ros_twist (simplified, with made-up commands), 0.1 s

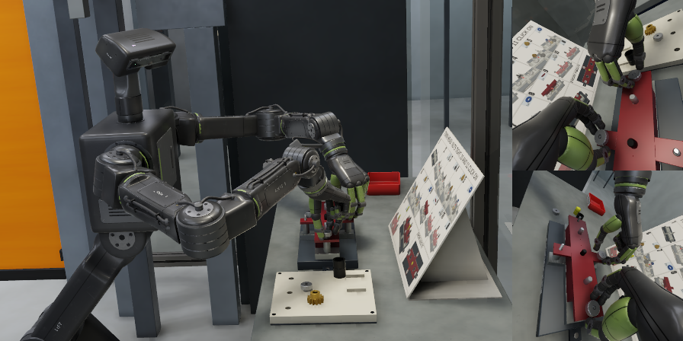R 489 -119 88, 1 0 -100, 55 83 0, 27, tips 15 26 124, 24 68 126, 6 67 125, -10 42 59, -22 41 54. L 538 9 88, -1 2 -100, -60 80 2, 25, tips 16 -27 124, 24 -67 125, 6 -67 125, -10 -42 59, -22 -41 53. Base. Camera 525 -1689 703, -12 95 -28, 99 10 -7

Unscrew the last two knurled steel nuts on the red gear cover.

right_twist: {linear: {x: -0.001, y: -0.005, z: 0.001}, angular: {x: -0.03, y: 0.00, z: -1.71}}
right_gripper: {position: 0.027}
right_thumb: {thumb_x: 0.000, thumb_y: 0.000, thumb_z: 0.000}
right_index: {index_x: 0.000, index_y: 0.000, index_z: 0.000}
right_middle: {middle_x: 0.000, middle_y: 0.000, middle_z: 0.000}
right_ring: {ring_x: 0.000, ring_y: -0.004, ring_z: 0.026}
right_little: {little_x: 0.000, little_y: 0.000, little_z: 0.000}
left_twist: {linear: {x: 0.004, y: 0.001, z: 0.001}, angular: {x: 0.02, y: 0.02, z: -1.71}}
left_gripper: {position: 0.026}
left_thumb: {thumb_x: 0.000, thumb_y: 0.000, thumb_z: 0.000}
left_index: {index_x: 0.000, index_y: 0.000, index_z: 0.000}
left_middle: {middle_x: 0.000, middle_y: 0.000, middle_z: 0.000}
left_ring: {ring_x: 0.000, ring_y: -0.007, ring_z: 0.013}
left_little: {little_x: -0.001, little_y: -0.007, little_z: 0.012}
cmd_vel: {linear: {x: 0.000, y: 0.000}, angular: {z: 0.00}}
